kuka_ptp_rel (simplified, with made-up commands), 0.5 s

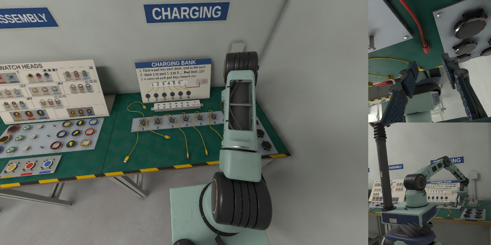R joints 13 65 -10 64 -4 100 -16, 418 -187 50, -76 6 -65, -8 -100 0, 48. Torso joints 322. Base. Camera -6 127 650, 60 -7 -79, -11 -99 0

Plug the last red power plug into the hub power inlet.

PTP_REL {A1 0.61, A2 0.68, A3 -0.03, A4 -0.81, A5 0.92, A6 0.19, A7 0.83}
